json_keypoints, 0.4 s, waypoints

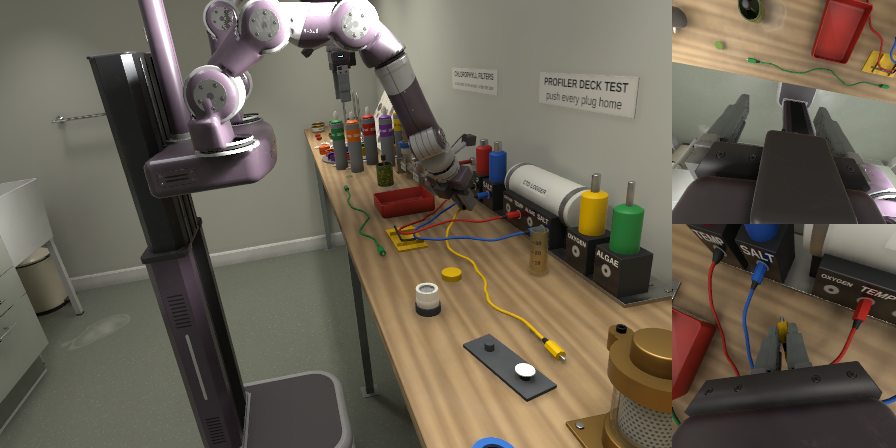R 583 -140 913, 50 33 -80, 53 -85 -1, 14. L 362 201 1169, 0 0 -100, 0 -100 0, 94. Base. Camera 187 -1103 1293, 7 93 -36, 98 -13 -13
{"right": {"points": [522.8, -179.0, 1009.3, 573.9, -125.5, 913.3, 592.0, -154.3, 912.9]}, "left": {"points": [362.1, 200.7, 1289.4, 361.9, 143.8, 1169.3, 362.0, 257.8, 1169.4]}, "base": [0.0, 0.0, 0.000]}

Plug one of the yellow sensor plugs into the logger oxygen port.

{"right": {"points": [533.4, -170.7, 1006.5, 600.3, -142.9, 910.3, 605.3, -162.6, 910.2]}, "left": {"points": [362.0, 200.6, 1289.3, 361.9, 143.7, 1169.3, 362.0, 257.7, 1169.4]}}
